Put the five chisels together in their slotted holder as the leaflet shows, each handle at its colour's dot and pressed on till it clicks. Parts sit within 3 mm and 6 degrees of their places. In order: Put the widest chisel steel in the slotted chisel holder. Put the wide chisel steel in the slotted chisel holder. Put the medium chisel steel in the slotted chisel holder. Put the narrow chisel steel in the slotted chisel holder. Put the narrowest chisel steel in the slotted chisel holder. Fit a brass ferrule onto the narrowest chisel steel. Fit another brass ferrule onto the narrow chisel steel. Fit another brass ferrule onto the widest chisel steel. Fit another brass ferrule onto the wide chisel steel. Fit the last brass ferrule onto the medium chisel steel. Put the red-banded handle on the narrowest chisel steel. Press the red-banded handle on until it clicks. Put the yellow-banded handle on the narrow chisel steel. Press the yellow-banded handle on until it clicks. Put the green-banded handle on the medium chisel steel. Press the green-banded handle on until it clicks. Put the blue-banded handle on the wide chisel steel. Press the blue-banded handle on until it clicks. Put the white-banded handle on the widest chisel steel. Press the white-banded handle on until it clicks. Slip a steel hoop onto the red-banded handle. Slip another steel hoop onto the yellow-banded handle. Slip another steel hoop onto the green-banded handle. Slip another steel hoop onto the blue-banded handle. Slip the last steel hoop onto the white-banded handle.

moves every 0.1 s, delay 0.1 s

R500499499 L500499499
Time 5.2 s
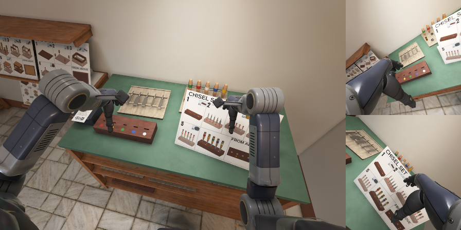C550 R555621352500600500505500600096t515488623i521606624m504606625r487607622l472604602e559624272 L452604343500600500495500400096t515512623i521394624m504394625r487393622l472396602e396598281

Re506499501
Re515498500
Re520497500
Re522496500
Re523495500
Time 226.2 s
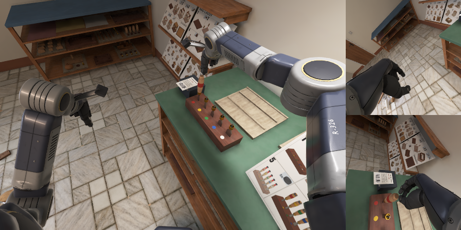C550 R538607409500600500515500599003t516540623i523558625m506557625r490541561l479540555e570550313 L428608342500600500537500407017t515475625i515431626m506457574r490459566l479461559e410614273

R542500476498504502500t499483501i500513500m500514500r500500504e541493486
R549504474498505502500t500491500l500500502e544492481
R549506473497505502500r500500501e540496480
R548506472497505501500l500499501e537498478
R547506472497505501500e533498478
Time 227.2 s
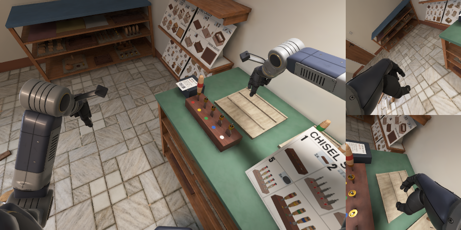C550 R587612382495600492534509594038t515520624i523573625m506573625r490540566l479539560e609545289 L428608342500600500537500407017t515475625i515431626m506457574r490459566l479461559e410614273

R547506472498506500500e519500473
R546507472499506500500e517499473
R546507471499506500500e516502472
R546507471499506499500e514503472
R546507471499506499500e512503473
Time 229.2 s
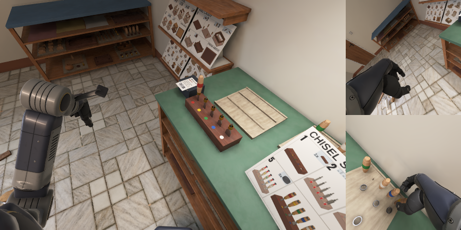C549 R688630318498600498577503564038t515520624i523573625m506573625r490540566l479539560e628558238 L428608342500600500537500407017t515475625i515431626m506457574r490459566l479461559e409615274

R520506482501504498500
R510502491501502499500
hold
hold
hold
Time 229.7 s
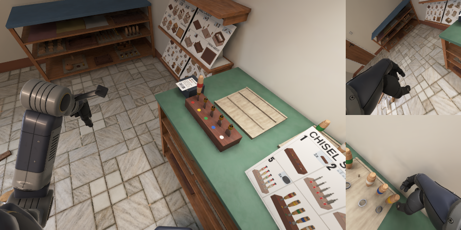C549 R696632312500600500580500560038t515520624i523573625m506573625r490540566l479539560e627563236 L428608342500600500537500407017t515475625i515431626m506457574r490459566l479461559e409615274

hold
hold
hold
R498498500
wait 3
R499506498
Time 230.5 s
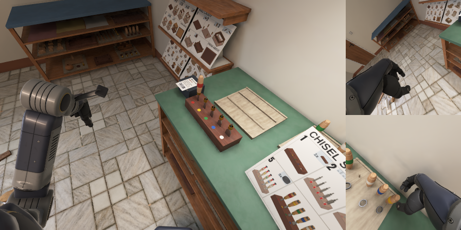C549 R696632312500600500580500560038t515520624i523573625m506573625r490540566l479539560e627562236 L428608342500600500537500407017t515475625i515431626m506457574r490459566l479461559e409615274

R499513498
R499518499
R499520499t500504500i500496500m500496500
R499518499t500505500i500495500m500495500
R499513499t500505500i500495500m500495500
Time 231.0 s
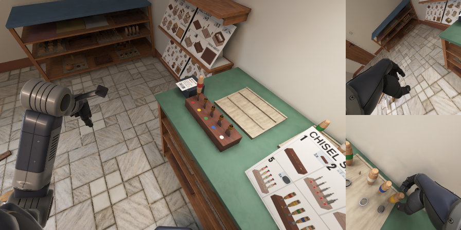C549 R696640312500600500580500560036t515521624i523572625m506572625r490540566l479539560e627567238 L428608342500600500537500407017t515475625i515431626m506457574r490459566l479461559e409615274

R499506499t500504500i500495500m500495500e501501505
Rt500504500i500495500m500495500
Rt500504500i500495500m500495500
Rt500501500i500497500m500495500
Ri500499500m500499500
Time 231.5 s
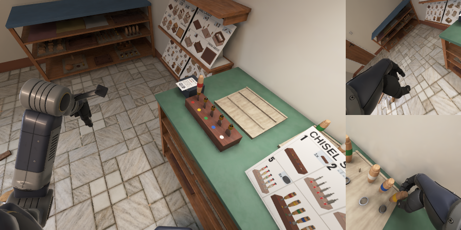C549 R696644312500600500580500560023t515527625i524565626m506564625r490540566l479539560e627568239 L428608342500600500537500407017t515475625i515431626m506457574r490459566l479461559e409614274

Rt501509498i500496499m500497499r500500499l500500499
Rt501517495i499493498m500495497r500500497l500500497
R499497499t502520494i499491497m499492496
R499487499r500500497l501500497
R498477499i498490497m499491497r500500497
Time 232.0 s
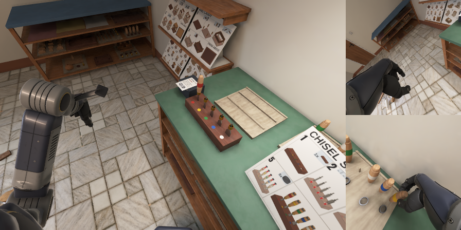C549 R696643312500600500580500560019t515529624i524564626m506563625r490540564l479539557e627568239 L428608342500600500537500407017t515475625i515431626m506457574r490459566l479461559e409614274

R493473500499500500500l500500498
R484476502499499501500r500500497l500500498
R470480508498498503500
R457484513497498504500r500500497l500501498e501476498 Le501500501
R451485517496498504500e500474502
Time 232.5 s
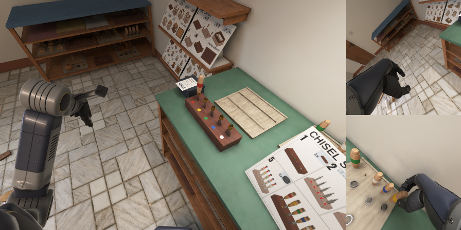C549 R689632314498600498579503561019t515529624i523564625m505563625r491540560l479540554e627560235 L428608342500600500537500407017t515475625i515431626m506457574r490459566l479461559e409614274

R449486520496497504500e500479508
R449487522497497504500t501518494r499501499l500501498e500484512
R451488522498497504500e499485512
R451487523498497504500
R451488523498497503500t501518495r500501499
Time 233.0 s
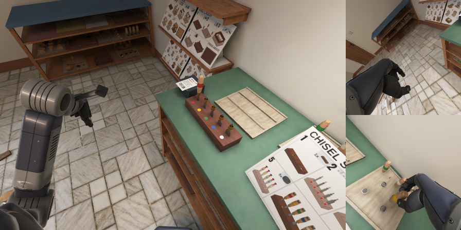C549 R662625325491599492576512564019t515529624i523564625m505563625r490541557l478541551e627548238 L428608342500600500537500407017t515475625i515431626m506457574r490459566l479461559e410615274

R451488525498497502500e498490523
R452488526499497502500e497490524
R452488526499497502500r500502499e496492526
R452488525499497502500e494491528
R452489526500497502500e493493529
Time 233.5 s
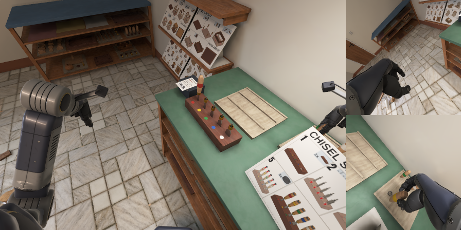C549 R636619339488599489572517568019t515529624i523564625m505563625r490542556l478541551e626543250 L428608342500600500537500407017t515475625i515431626m506457574r490459566l479461559e410615274

R453489526500497501500e491494532
R453489527500497501500e491503533
R453490527501497501500e491510532
R453491527501497500500
R453490527501497499500
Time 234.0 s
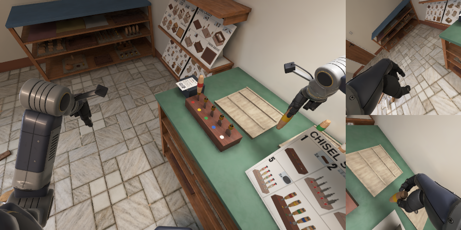C550 R610613354486598488567518572019t515529624i523564625m505563625r490543556l478541551e622542266 L428608342500600500537500407017t515475625i515431626m506457574r490459566l479461559e410614274

R453490528502497499500
R453491528502497499500e477497536
R453492527503496498500e473496537
R454492527503496498500e471498535
R454493528503497498500
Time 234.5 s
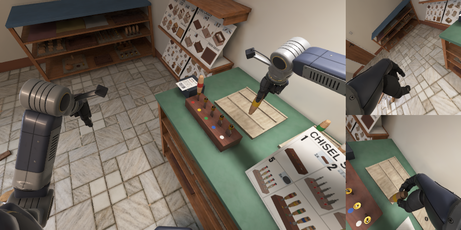C550 R584609370489599490563514576019t515529624i523564625m505563625r490543556l478541551e611541286 L428608342500600500537500407017t515475625i515431626m506457574r490459566l479461559e410614273

R453494528503497498500t500518494i499490497m501491496
R452495528503497497500
R453496527504497497500e459502529
R453498526505496496500e457503526
R456500525505496496500e456508524
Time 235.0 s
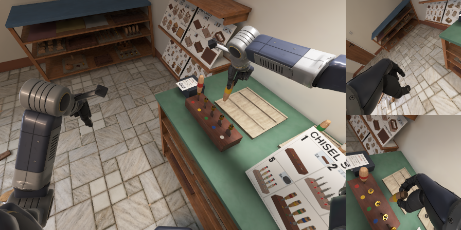C550 R559606387495600495559508580019t514529624i524563625m507563625r490543556l478541551e592542303 L428608342500600500537500407017t515475625i515431626m506457574r490459566l479461559e410614273

R465503519503497497500e462508518
R476503512502498498500
R488501505502499499500
hold
hold
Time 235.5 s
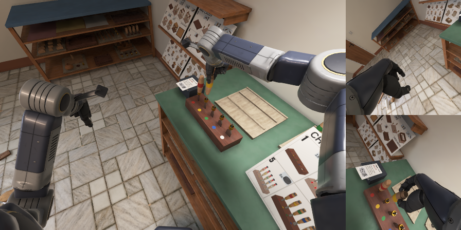C550 R542607397500600499555500584019t514529624i524563625m507563625r490543556l478541551e576545311 L429608342500600500537500407017t515475625i515431626m506457574r490459566l479461559e410614273

hold
Rt502518495
hold
R501500499
hold
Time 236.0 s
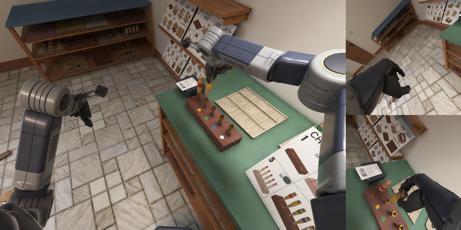C550 R543607397500600500555500584019t514529624i524563625m507563625r490543556l478541551e576545311 L428608342500600500537500407017t515475625i515431626m506457574r490459566l479461559e410615273

hold
hold
R501500498
R501501498
R500503498501500501500
R500504498t503518494m499491496
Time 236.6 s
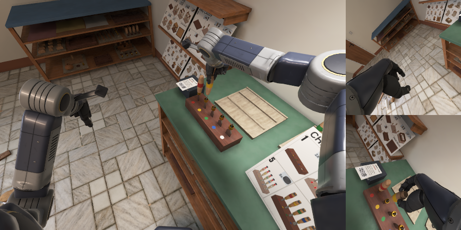C550 R543608397500600500555500583019t515529624i524563625m507563625r490543556l478541551e576546311 L428608342500600500537500407017t515475625i515431626m506457574r490459566l479461559e410614273

R500504499
R501504499
R500505499
R500505498
R501504498
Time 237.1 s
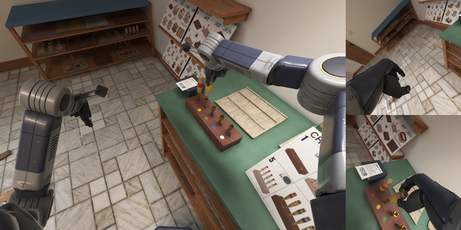C550 R543611397499600501555500584019t516529624i524563625m506563625r490543556l478541551e576547311 L428608342500600500537500407017t515475625i515431626m506457574r490459566l479461559e410614273

R501504499
R501505499
hold
hold
hold
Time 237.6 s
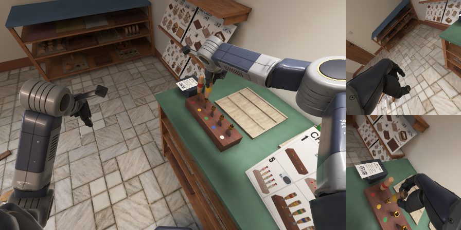C550 R543613397499600501555500583019t516529624i524563625m506563625r490543556l478541551e576549311 L428608342500600500537500407017t515475625i515431626m506457574r490459566l479461559e410615273

hold
R500505498
R500511499t501514496i498492497m500493497
R500512499t500505499i499497499m500498499
R501510499t500499500i500501500m500501500
R501505498t500498500i500502500m500502500
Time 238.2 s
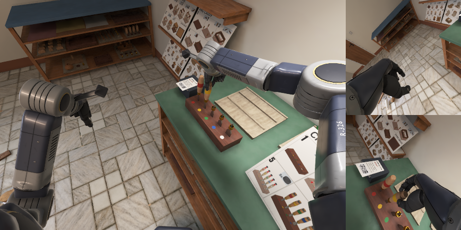C550 R543618397499600501555500584020t515528624i524564625m506563625r490543556l478541551e576551311 L428608342500600500537500407017t515475625i515431626m506457574r490459566l479461559e410615273

R501501498t500497500i500503500m500503500
Rt500497500i500504500m500504500
R500498499
R500490499t500499500m500503500r500498504l500500503e498494500
R500481499t500505500i500495500m500496500r500497510l501498509e498489500
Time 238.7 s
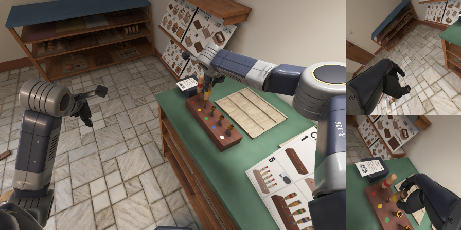C550 R543618397499600501555500584029t515524624i524569625m506568625r490543556l478541551e576552312 L428608342500600500537500407017t515475625i515431626m506457574r490459566l479461559e410614273

R501478499499500499500t500510500i500490500m500491500e496488500
R500480499t500506499i499497499m500497499l500499504e496492500
R500488499t500502500i499497500m500498500l500500501
Rt500503500i500495500m500495500
Rt500502500i500496500m500496500
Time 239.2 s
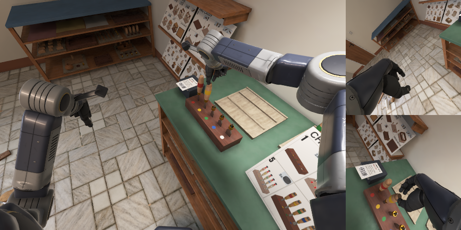C550 R543609397500600500555500583016t515531624i523562625m506563625r490540566l479539559e576546311 L428608342500600500537500407017t515475625i515431626m506457574r490459566l479461559e410615273

Rt500504500i500496500m500495500
R501502498t500503499i500498499m500499499
R500505498t501510497i499495498m500496498r500500498l500500498
R500507499t500501500i500499500m500499500r500500501l500499500
R500507499t500505499i499498500m500497500r500500499l500500499
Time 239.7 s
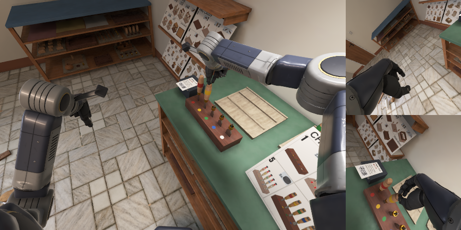C550 R543611397500600500555500584001t516540623i523555624m506555623r490540565l479539558e576547311 L428608342500600500537500407017t515475625i515431626m506457574r490459566l479461559e410614273

R501509498t500502500i500499500r500501498l500501498
R501512498r500500497l501501498
Rt500502499m500501501r500500497l500500498
R500511499r500501498
Rl500500498
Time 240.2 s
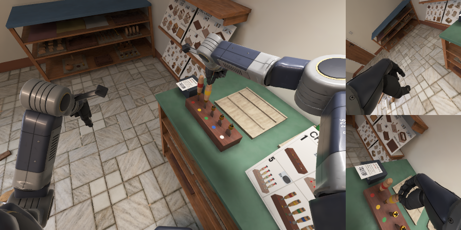C549 R543611398500600501555499583000t515540623i523554624m506554623r490540562l479540556e576548313 L429608342500600500537500407017t515475625i515431626m506457574r490459566l479461559e410615274

Rr500501499
R501509497
R501500497
R502490498
R507485497t500496501i500505501m500505502r500500501l500500501
R515486494501501500500t500487502i501513501m500513501r500500502l501499502e511489495
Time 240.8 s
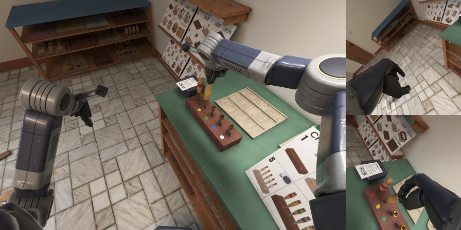C550 R543610397500600500555500583000t515540622i523554624m506555624r490541561l479540555e576547311 L428608342500600500537500407017t515475625i515431626m506457574r490459566l479461559e410614273

R530495489501503500500t500481502i501517501m500517501l501498503
R543503486500504500500i500514500m500514500r500500502
R550508486500504500500m500507500r499500502l500500502e532500485
R551510487500504500500i500503500e531500483
R550510486499504500500r500500502e530502481
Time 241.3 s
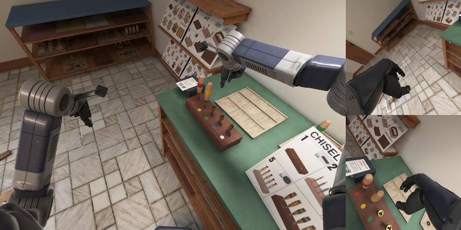C550 R560609392500600500559499581036t515522624i524572625m506573625r490541564l479538558e589544305 L428608342500600500537500407017t515475625i515431626m506457574r490459566l479461559e410614274

R550509485499504501500l500501501e529504480
R550509485500504500500r500499501e527504479
R550509486500504500500r500499501e524503479
R551510486500504500500e521504481
R550510486500504500500e520506480
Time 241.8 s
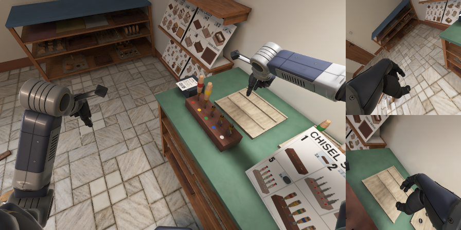C550 R588614384500600500565500576038t515521624i524573625m506573625r490540566l479539559e605545294 L428608342500600500537500407017t515475625i515431626m506457574r490459566l479461559e410614274

R550510486500504500500e518508481
R550509486500504500500e516508482
R550509486500504499500e514507482
R550510485500504499500e512508484
R550510486500504500500e510509486
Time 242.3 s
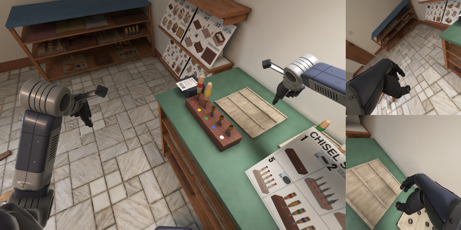C550 R616620377500600500571500571038t515521624i524573625m506573625r490540566l479539560e614549283 L428608342500600500537500407017t515475625i515431626m506457574r490459566l479461559e410615273

R550509486500504500500e509510486
R550509486501504500500e508512489
R550509486501504500500e506512491
R549509485500504500500e504513494
R549508486500504499500e502515497
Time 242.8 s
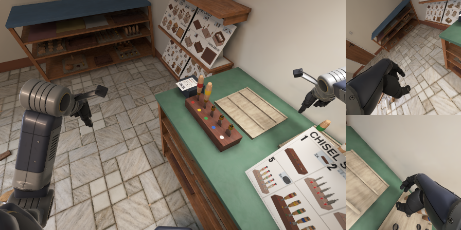C550 R644626369499600500576501565038t515521624i524573625m506573625r490540566l479539560e619554275 L428608342500600500537500407017t515475625i515431626m506457574r490459566l479461559e410615273

R548509486500504499500e500516500
R546509486500504499500e498516503
R536507488501503500500e497512503
R523505491
R511502495
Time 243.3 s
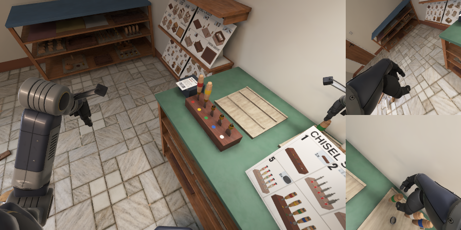C550 R669631362499600500580501560038t515521624i524573625m506573625r490540566l479539560e619561274 L428607342500600500537500407017t515475625i515431626m506457574r490459566l479461559e409614274

R502500498500500499500
R499498500
hold
R499500499
R499506499
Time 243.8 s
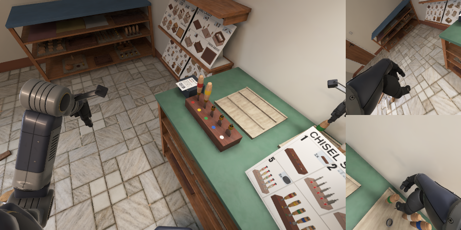C550 R672632361500600500580500560038t515521624i524573625m506573625r490540566l479539560e619563275 L428608342500600500537500407017t515475625i515431626m506457574r490459566l479461559e410615273

R499512500
R499518500
R499520499t500504500i500496500m500496500
R499517499t500505500i500495500
R499513499t500505500i500495500m500496500
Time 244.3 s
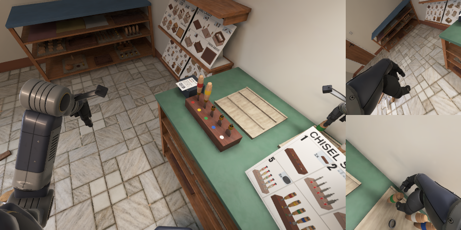C550 R672640361500600500580500560036t515522624i524572625m506572625r490540566l479539560e617568277 L428608342500600500537500407017t515475625i515431626m506457574r490459566l479461559e410615273

R499507499t500504500i500495500m500496500
Rt500504500i500495500m500496500
Rt499504500i500495500m500496500
Rt499500500i499500500m500496500
Rm500496501
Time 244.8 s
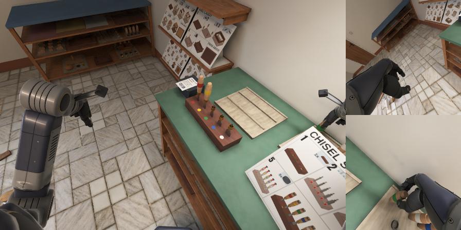C550 R672644362500600500580500560023t515527625i524565626m506565625r490540566l479539560e616571278 L428608342500600500537500407017t515475625i515431626m506457574r490459566l479461559e410615274

Rm500495500
Rt501507498i500496499m500499499
R499497498t501514497i500494499m500498498r500500497l500500498
R499487498i500494499l501500497
R498477499t501513497i499493498m500495498r500500497
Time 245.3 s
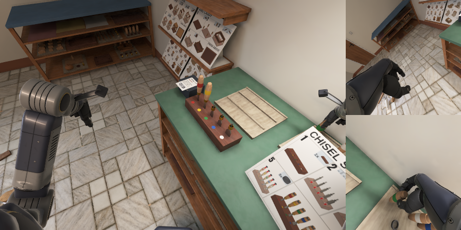C550 R672644362500600500580500560021t515528624i524565625m506563625r490540565l479539559e616570278 L428608342500600500537500407017t515475625i515431626m506457574r490459566l479461559e410615273

R494474500i499492498m499493498r500500497l501501497
R486476501499499500500m499493497r500500497e505482497
R471480504498498501500r500500497l500500498e504480497
R457483507498498501500r500500497l500500498e503482498
R450485509498498501500t502513496l500500498e500482502
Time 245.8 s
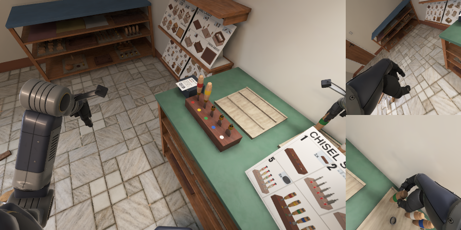C549 R666632363500600499579501561020t515529624i524564625m506563625r490540561l479540555e619561274 L428608342500600500537500407017t515475625i515431626m506457574r490459566l479461559e410615274

R448486509498497501500t502515495i498492497r500501497l500501498e497482506
R447486510498497501500t502517495i498491497m500493497l500501498e495484507
R447487509499497501500t502518495i498490497e494486510
R447485510499497501500r499501499l500501499
R447487508499498501500t501518495
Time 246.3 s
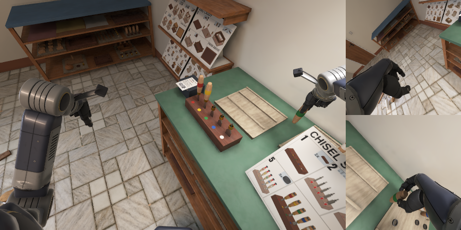C550 R638625369499600496576504565019t515529624i523564625m506563625r490541557l479541552e619551276 L428608342500600500537500407017t515475625i515431626m506457574r490459566l479461559e410614274

R447486509499498501500t501515496i499491498r500502499e489490515
R447487509499497501500t501513497i499492498m500495498e487490517
R447487508t501512497e485491519
R447487508500498500500e484493519
R448487508501498500500e482492520
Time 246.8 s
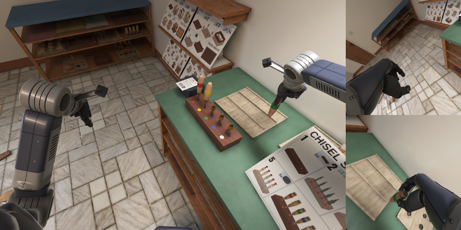C550 R609618374498600494573505568020t515529625i524564626m506563625r490543556l478542551e613545284 L428608342500600500537500407017t515475625i515431626m506457574r490459566l479461559e410614274

R447488507501498500500e480494521
R447487507501498500500e478494521
R447488507501498500500e475494522
R448488507501498500500
R448489506501498500500
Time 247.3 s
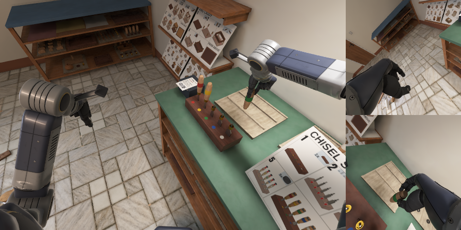C550 R580611379499600496571504570020t515529625i524564626m506563625r490543556l478542551e602541295 L428608342500600500537500407017t515475625i515431626m506457574r490459566l479461559e410614274

R448491505502499500500e469500522
R449493505502499499500e468498519
R460496503502499499500e473499515
R473499501
R487500499501500500500
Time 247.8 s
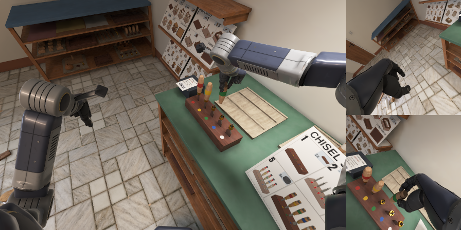C550 R553607383500600499569501572020t515529625i524564626m506563625r490543556l478542551e587540305 L428608342500600500537500407017t515475625i515431626m506457574r490459566l479461559e410614273

hold
hold
R501499499
hold
R500500499501500501500
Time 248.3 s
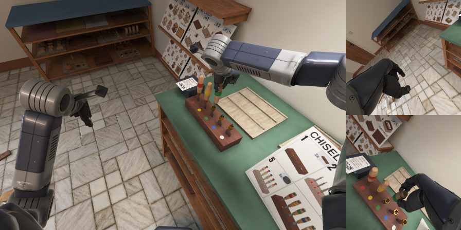C550 R549607383500600500569500572020t515529625i524564626m506563625r490543556l478542551e585541307 L428608342500600500537500407017t515475625i515431626m506457574r490459566l479461559e410615273

R501501498502500502500t500512496m501496498
R501502498503500502500
R501502498503500502500
R501503498
R500504498
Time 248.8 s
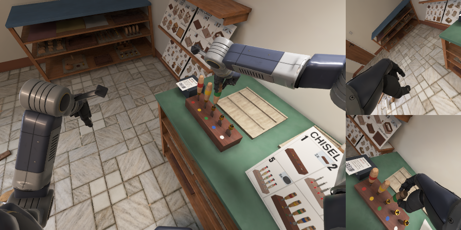C550 R549608383497600504569499572020t514529624i524564626m507563625r490543556l478542551e587541306 L428608342500600500537500407017t515475625i515431626m506457574r490459566l479461559e410615273

R500505499
R500505499
R501505499
R500505499
R500504499
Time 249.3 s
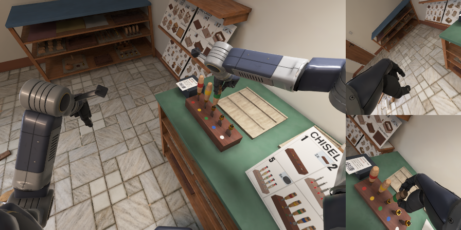C550 R550611383497600504569499572020t514529624i524564625m507563625r490543556l478542551e587543306 L428608342500600500537500407017t515475625i515431626m506457574r490459566l479461559e410615273

R500504498
hold
hold
hold
R501505499t502512497
